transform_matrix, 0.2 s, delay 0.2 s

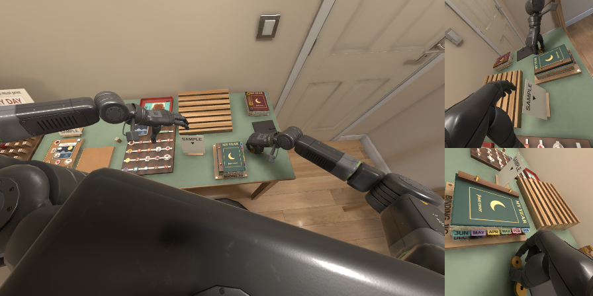R 417 -27 15, 0 0 -100, 32 95 0, 11, tips 15 29 124, 15 66 126, 6 43 74, -10 40 66, -21 39 60. L 308 314 165, 0 -1 -100, -72 69 -1, 96, tips 15 23 116, 22 -117 117, 4 -117 119, -13 -118 115, -28 -113 96. Base. Head 17 62. Camera 52 21 669, 45 14 -88, 29 -96 0
right matrix: -0.947 0.320 0.004 0.417 0.320 0.947 0.003 -0.027 -0.003 0.004 -1.000 0.015; gripper: 0.011; thumb: 0.015 0.029 0.124; index: 0.015 0.066 0.126; middle: 0.006 0.043 0.074; ring: -0.010 0.040 0.066; little: -0.021 0.039 0.060
left matrix: -0.691 -0.723 0.001 0.308 -0.723 0.691 -0.008 0.314 0.005 -0.007 -1.000 0.165; gripper: 0.096; thumb: 0.015 0.023 0.116; index: 0.022 -0.117 0.117; middle: 0.004 -0.117 0.119; ring: -0.013 -0.118 0.115; little: -0.028 -0.113 0.096
base: 0.000 0.000 0.000
head: 0.295 1.080

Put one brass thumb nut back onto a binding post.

right matrix: -0.947 0.320 0.003 0.417 0.320 0.947 0.000 -0.027 -0.002 0.001 -1.000 0.017; gripper: 0.000; thumb: 0.016 0.041 0.122; index: 0.017 0.054 0.122; middle: 0.006 0.043 0.071; ring: -0.010 0.040 0.062; little: -0.021 0.039 0.057
left matrix: -0.691 -0.723 0.001 0.308 -0.723 0.691 -0.009 0.314 0.005 -0.007 -1.000 0.165; index: 0.021 -0.117 0.117; middle: 0.004 -0.118 0.118; little: -0.028 -0.114 0.095
